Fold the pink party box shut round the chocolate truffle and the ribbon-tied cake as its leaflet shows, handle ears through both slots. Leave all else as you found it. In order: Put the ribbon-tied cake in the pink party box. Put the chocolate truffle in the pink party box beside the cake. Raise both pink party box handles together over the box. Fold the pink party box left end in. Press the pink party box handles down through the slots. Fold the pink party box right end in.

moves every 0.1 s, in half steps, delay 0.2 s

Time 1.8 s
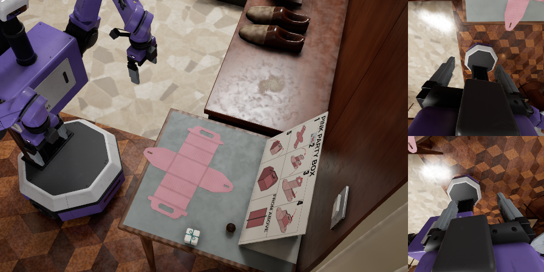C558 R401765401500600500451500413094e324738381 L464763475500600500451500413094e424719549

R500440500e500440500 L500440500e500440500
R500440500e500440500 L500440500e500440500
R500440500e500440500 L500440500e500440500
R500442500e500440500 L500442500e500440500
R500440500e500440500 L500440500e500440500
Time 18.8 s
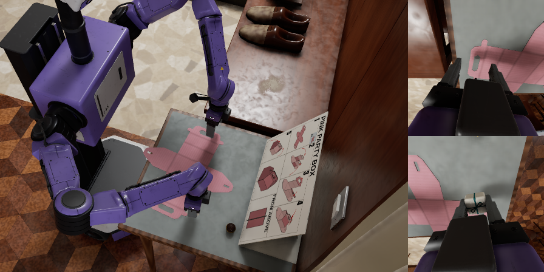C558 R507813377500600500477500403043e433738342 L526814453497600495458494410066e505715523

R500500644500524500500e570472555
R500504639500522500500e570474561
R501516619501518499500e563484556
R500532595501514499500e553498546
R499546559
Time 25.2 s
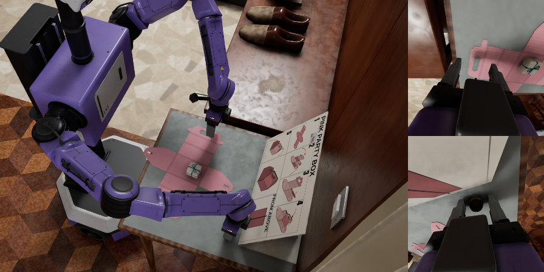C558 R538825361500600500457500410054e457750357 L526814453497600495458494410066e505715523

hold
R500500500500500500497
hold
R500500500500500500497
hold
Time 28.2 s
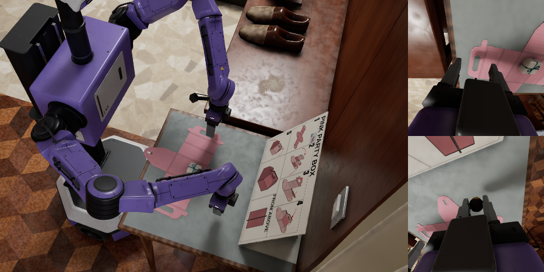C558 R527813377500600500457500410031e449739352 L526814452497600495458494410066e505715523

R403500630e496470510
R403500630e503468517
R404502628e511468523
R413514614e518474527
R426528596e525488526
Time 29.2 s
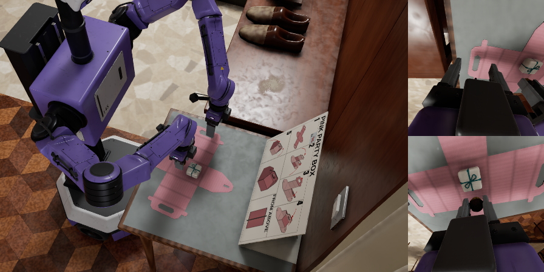C558 R496818418500600500457500410031e450730356 L526814453497600495458494410066e505715523

R499514501
hold
hold
hold
R500500500500500500520
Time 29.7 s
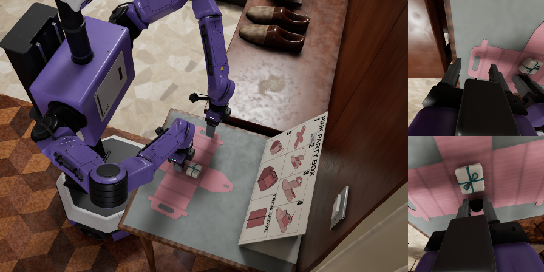C558 R496824419500600500458500409031e452733357 L526814453497600495458494410066e505715523

hold
hold
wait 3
R500482500
R500464497 L499502499
R499430493500494500500e473470490 L499506499
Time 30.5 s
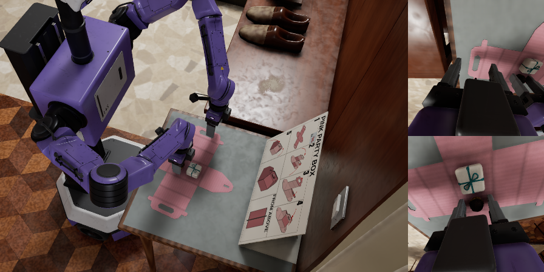C558 R496824419500600500458500409051e452733357 L526814453497600495458494410066e505715523

R496410484500486500503e459466481 L497508497
R489420463500466500500e447482465 L499510496
R480450442500448500500e439506451 L497510494
R475480425500432500500e435528441 L497510494
R472500416500424500503e430538439 L497510494
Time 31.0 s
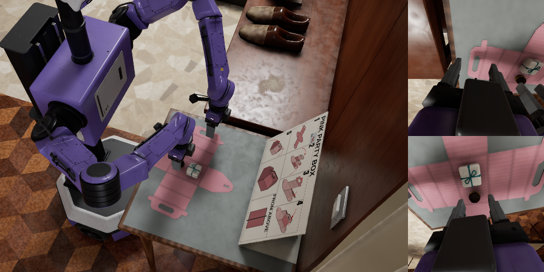C558 R495813417500600500463500407054e447729355 L525815452497600495458494410066e505716523

R472510413499422501500e430544442 L497512494
R472514413499420501500e429548446 L499512496
R473516415499422501500e427550451 L499512496
R472516413499420501504 L499510496
R472520413499422501500 L499510496
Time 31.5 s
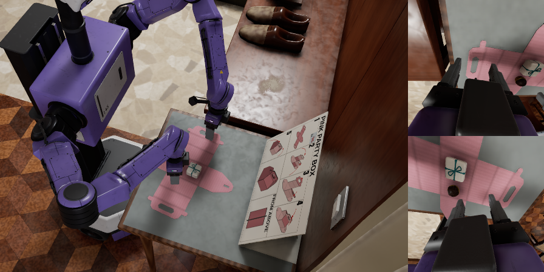C558 R490811402500600500509500400057e434735344 L525817451497600495458494410066e506717521

R472524413499420501500 L499510496
R472528413500422500500 L499510496
R472532413500420500504 L499512496
R472534413500422500500 L497512494
R472532416499424499500 L496510496
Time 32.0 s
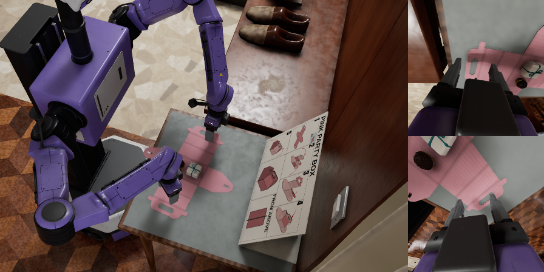C558 R485815386500600500556500417061e420744336 L525819450497600495458494410066e506717520

R477528430497436500500 L497508497
R483522447497450500500 L499506499
R489514469
R495508483500484500500
R497502491
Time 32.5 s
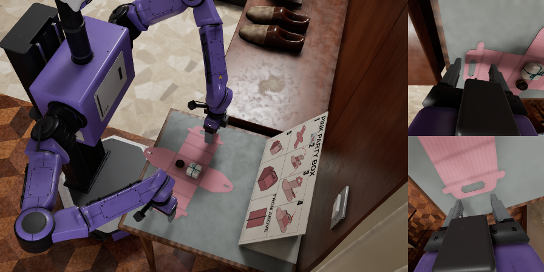C558 R481821372500600500587500451065e408750334 L524821450497600495458494410066e507718519

hold
hold
hold
hold
R500508500499498501500 L500508500499500499500
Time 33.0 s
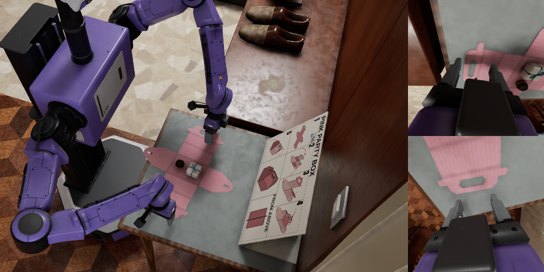C558 R480822369500600500590500457065e406751334 L524821450497600495458494410066e507718518

R501518501 L500516500
R500526503e507512499 L500526500
R500530503 L500528500
R500526500 L500528500
R500522500 L500522500
hold
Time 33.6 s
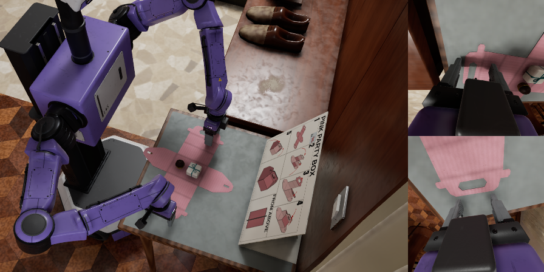C558 R480825370499600499591500458065e407752334 L524825449498600495458494410066e507719518

L501510501
hold
R500510500500500500500
hold
hold
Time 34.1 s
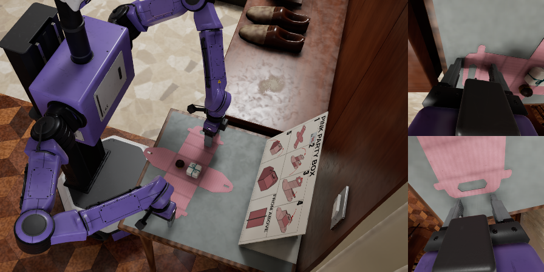C558 R480826370500600500591500458065e407753334 L524826449498600495457495410066e508720516

R501508504 L500506497
R504506507 L496506493
R505506511 L495504489
R507506516 L493504487499500501497
L493504487
L496504490
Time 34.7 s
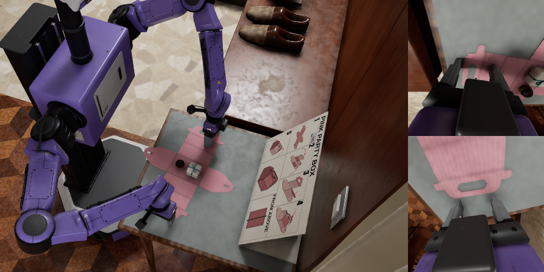C558 R480826370500600499591500458065e407753334 L524826449498600496457496410067e507720515

hold
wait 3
R503500506 L500498494
R501496504 L499494496
R501492504 L499490496
R501490504 L499488496
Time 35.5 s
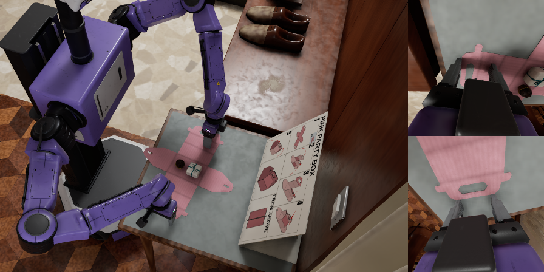C558 R481826371500600499591500458065e409752334 L524826448499600496457496410065e507720514

hold
R500496503
R499500499 L500500500
R499502496 L503502503e504506513
R499508496 L501508504
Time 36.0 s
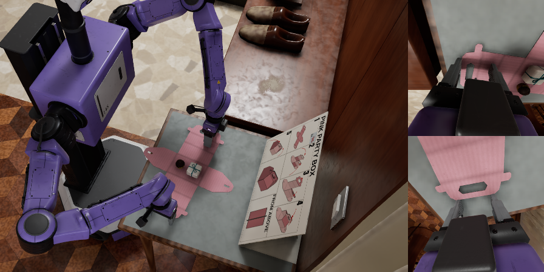C558 R481825371500600499591500457066e408752334 L524825448498600496457495410065e507719515

R497512497 L501512504
R500512503 L499512499
R501508507 L499508493
R504504507 L497502491
R504502507503500500500 L497500491496500501500
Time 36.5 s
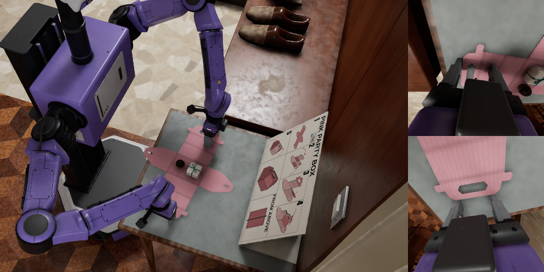C558 R481826370500600499591500458065e408753334 L524826449498600495457495410064e507720516

R503498506516500493500 L499490493484500507500
R503492506530500485500 L500478494470500512500
R504486507544500480500 L499468496460500519500
R504482510550500477500 L497462494454500522500
R505478511551500475500 L496460496450500523500
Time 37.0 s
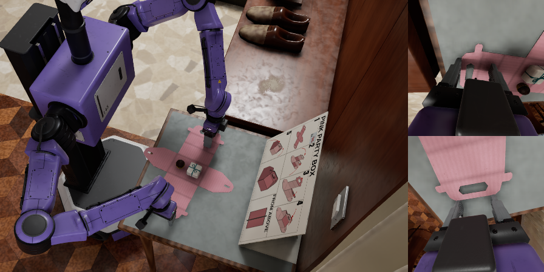C558 R481826371502600504591500458065e406753333 L524825448496600491458490410065e508721518

R505478511551500475500 L497460494450500523500e509562616
R507480516553500474500 L497460494450500523500
R507482516551500475500 L496462493452498522500
R508484517546500478500 L496466493457498519500
R508484514537500481500 L497472491466500516500
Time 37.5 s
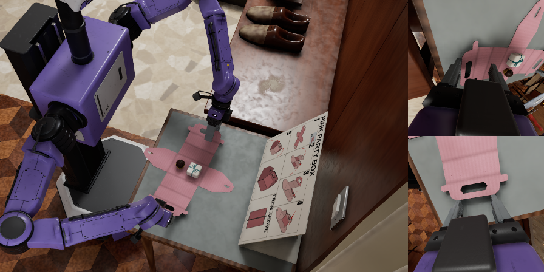C558 R481823372516592535591500458066e392757334 L524818448483591463461459418065e510729539

R508484514524500488500 L497476491477500511500
R507486513 L496482490
R504490510
hold
hold
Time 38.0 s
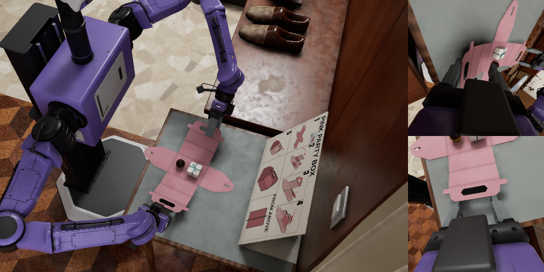C558 R483820375526580555591500458065e387758335 L523813446475580445466439428064e509737550

L499498499
hold
hold
R503484506494500503500 L496488493506502497500
R505468511486500505500 L492474486511504492500
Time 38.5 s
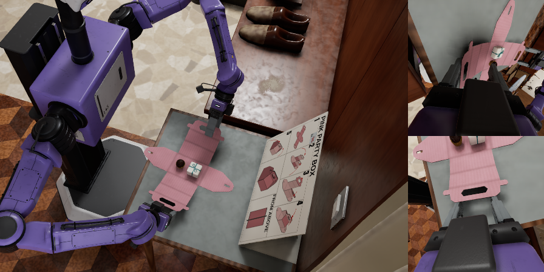C558 R483819375526579555591500458066e387758335 L523812446474579444466439428064e509737550

R510452521480500508500 L486460477517506486500
R512444527477500511500 L482452470520508483500
R516440537 L479446461514508486500e494446450
R522438543 L477444456509508492500e495460457
R518454536 L482456464
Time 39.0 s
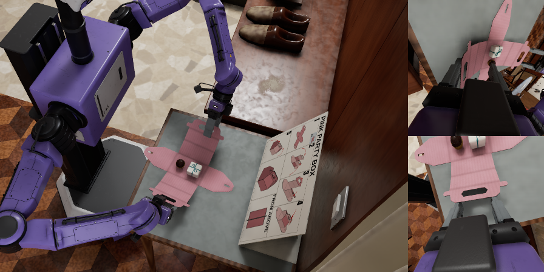C558 R484814378523584549590500457065e389757335 L521807443477584450462446425064e509731545

hold
hold
R501496504
hold
hold
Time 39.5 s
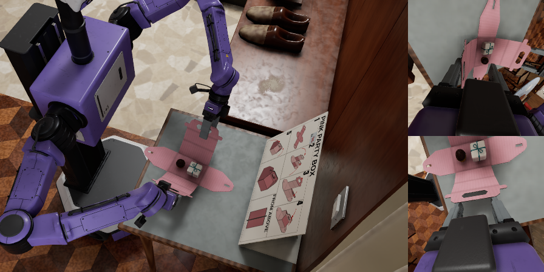C558 R487806383521587545591500457065e395754334 L518800437479587455457450425064e508725539

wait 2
R508486520506500497500 L490484481
R518472539513500493500 L482470464
R527462557524500488500 L473458443
R531464567534498484516 L469460433
R534470576541498480500 L466466427
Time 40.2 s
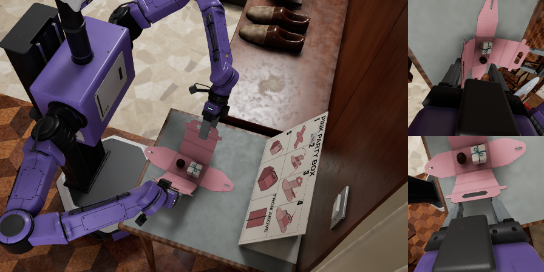C558 R488804385522586547590500457065e396754334 L517798436479586454457450425064e508725538

R537476578546498478516 L465472426e497482436
R535484580548500478500 L465480426501500499500e497486433
R535492577550500477500 L465490429503500497500
R531498567548502478500 L470498434510498496500
R527504554544502480500 L476506446519496493497
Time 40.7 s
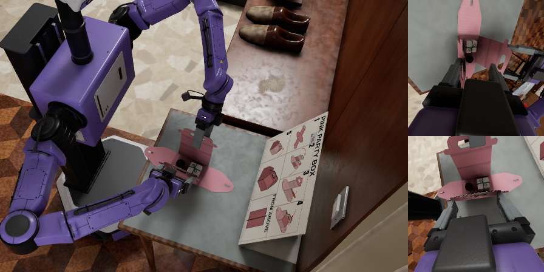C558 R494799399530569566591500459093e399754334 L511792423479587455457450425064e507720526

R519504534531502484500 L484510463530494488500
L492514480539494482497
L499516493544494480500
R500500503 L501514501548494478496
L504514504550494477500
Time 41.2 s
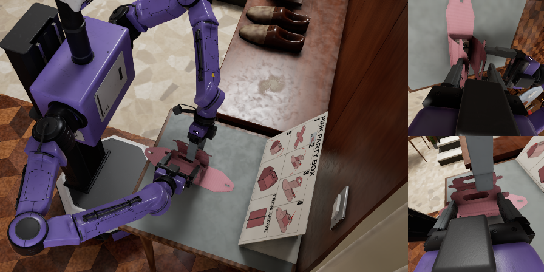C558 R499799409537546581591500458093e402756333 L507793413484593466457463418058e503715510

L504514504548494478500e449492407
L503510503536496482500e463498433
hold
hold
hold
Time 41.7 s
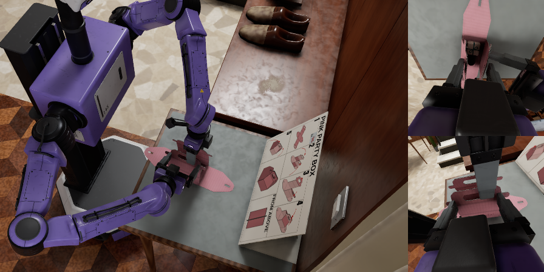C558 R499799409538545581591499458093e402756333 L507795413498600496457495410054e494712493

hold
hold
R511480497510500496494 L500502500500500500493
R524460493520500492485 L503506503500500500486
R537438495531500486500 L503510506
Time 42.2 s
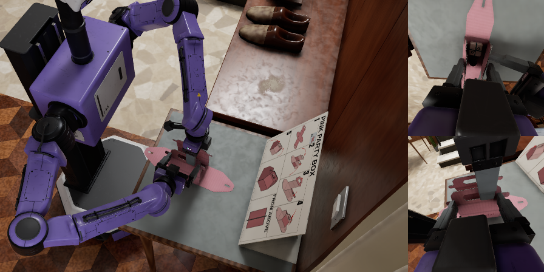C558 R499799409538545581591499458093e402756333 L507796413501600500457500410054e493712491

R544428499540500481492 L503512506
R543436522544500480500
R542450543546500478500e542536504
R539472560544500480500e552546505
R533488563539502482500
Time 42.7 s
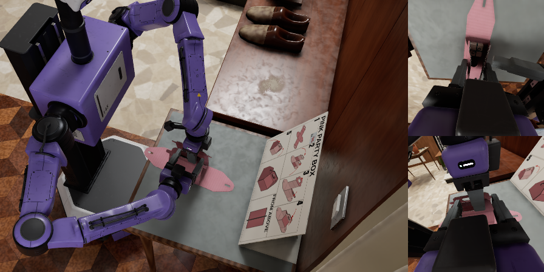C558 R505788410541523588591500458070e405757333 L508797414501600499457500410040e493712491

R523508547529502486500
R514520529
R507522513
R501518504 L500500500500498500515
hold
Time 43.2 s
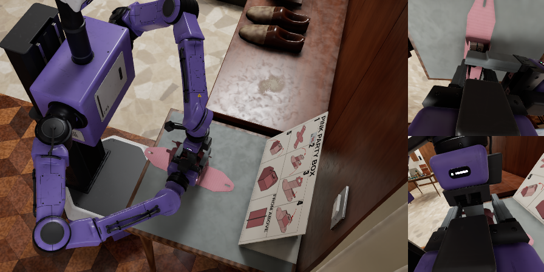C558 R510787419542501591591500458070e413765334 L508797414500600500457500410040e493712491

hold
hold
hold
R500508500
hold
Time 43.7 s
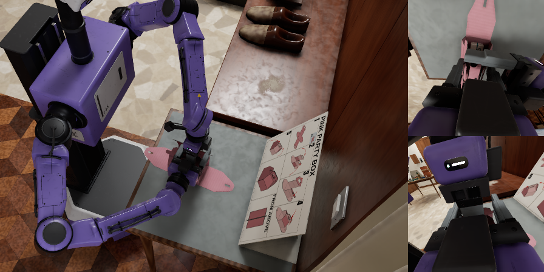C558 R510788419542500591591500458070e414766335 L508797414501600500458500409055e493712491

hold
hold
hold
hold
hold
R496492493
